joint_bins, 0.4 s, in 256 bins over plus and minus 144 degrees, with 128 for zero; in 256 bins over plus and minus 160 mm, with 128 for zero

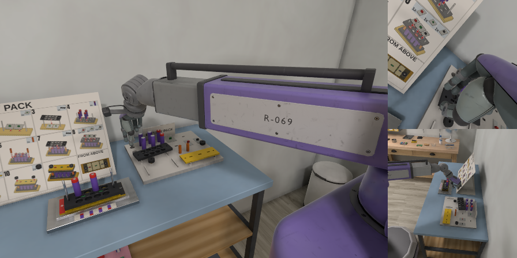R joints -23 86 114 -19 -53 31, 708 248 948, 1 0 -100, 100 -2 1, 20, tips 15 30 122, 24 65 123, 7 65 123, -8 30 76, -18 32 66. Torso joints 691. Base. Camera -9 408 1317, 79 -45 -42, -50 -87 0

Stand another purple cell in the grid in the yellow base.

136 128 149 133 130 119 56 128 128 128 128 128 128 128 128 128 128 128 129 128 128 129 128 128 128 128
